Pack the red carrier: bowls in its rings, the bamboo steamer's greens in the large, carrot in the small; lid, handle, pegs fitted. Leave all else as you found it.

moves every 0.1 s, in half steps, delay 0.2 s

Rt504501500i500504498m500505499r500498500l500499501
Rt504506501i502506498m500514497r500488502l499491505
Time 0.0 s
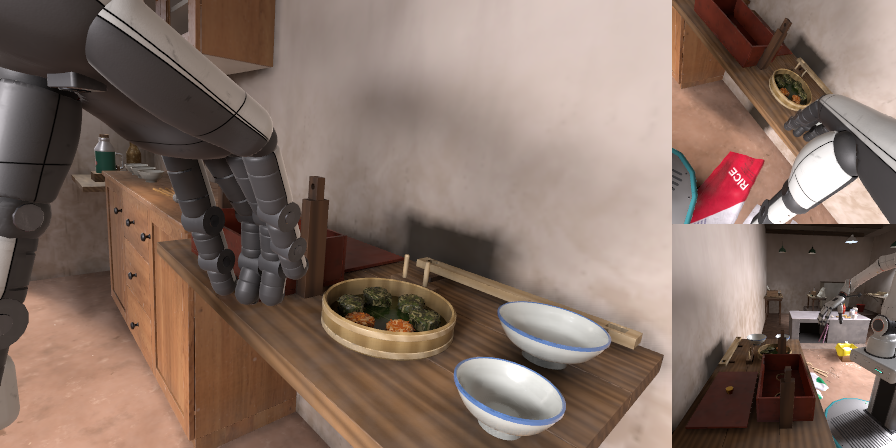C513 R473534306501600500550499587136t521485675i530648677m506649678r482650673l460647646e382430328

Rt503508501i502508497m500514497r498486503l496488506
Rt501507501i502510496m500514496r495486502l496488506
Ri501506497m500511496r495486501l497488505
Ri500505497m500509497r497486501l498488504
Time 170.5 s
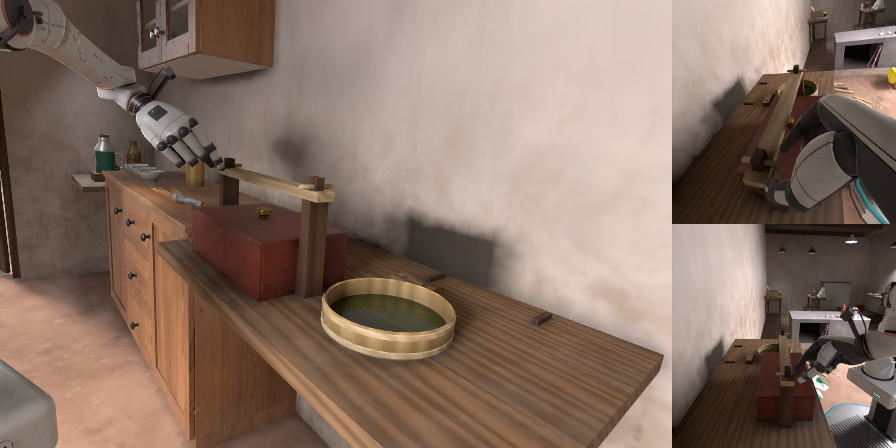C513 R427527495556573539558500418027t521532677i521600678m509561602r486557592l469556583e380473393

R476420477
R485434484m500501502
R494458490
R499480496
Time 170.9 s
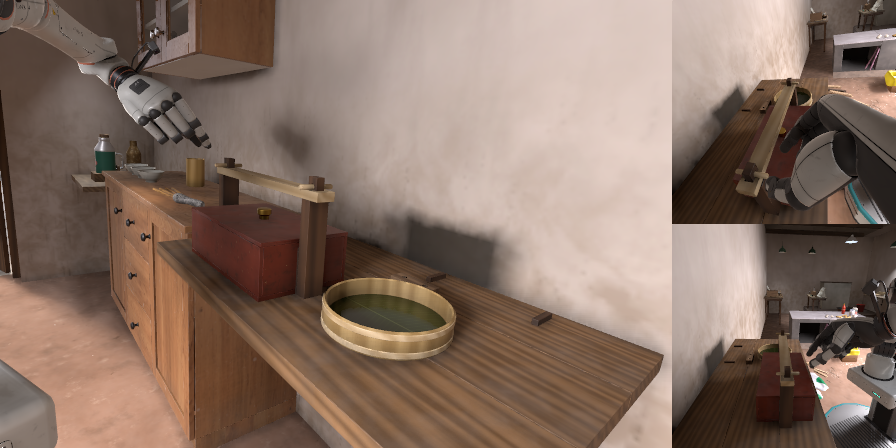C513 R420513490555573539558500419025t522534677i521600678m509561604r486557594l470556584e378469387

hold
hold
hold
hold
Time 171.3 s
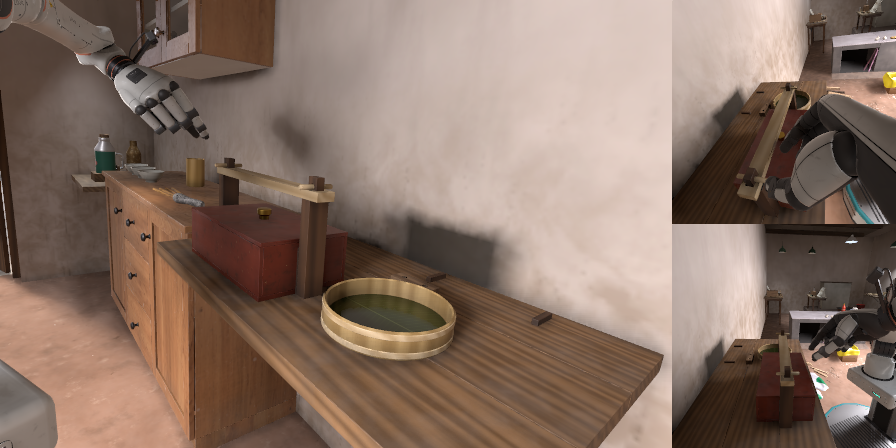C513 R420509489555574539558500418025t522534677i521600678m509561605r486557594l470556584e378469387

hold
hold
hold
hold
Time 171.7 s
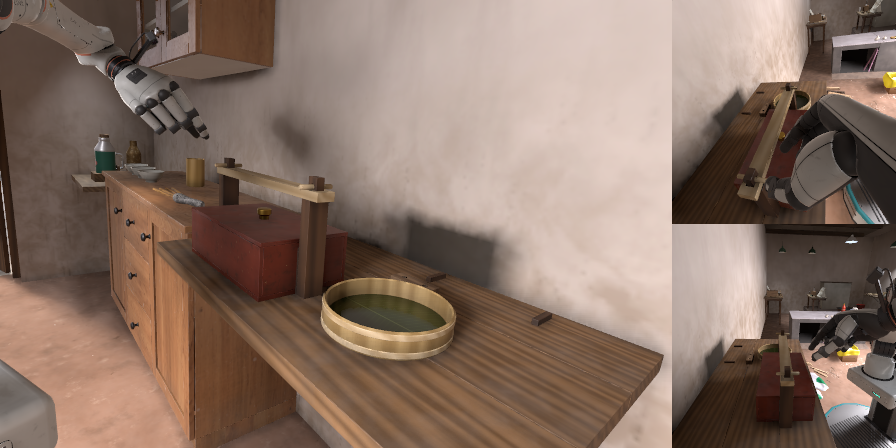C513 R420509489555574539558500418025t522534677i521600678m509561605r486557594l470556584e378469387

hold
hold
hold
hold
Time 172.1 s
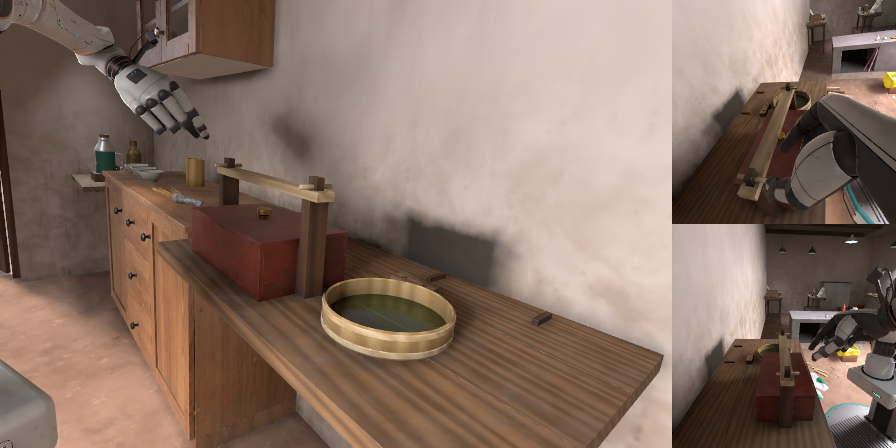C513 R420509489555573539558500418025t522534677i521600678m509561605r486557594l470556584e378469387

done
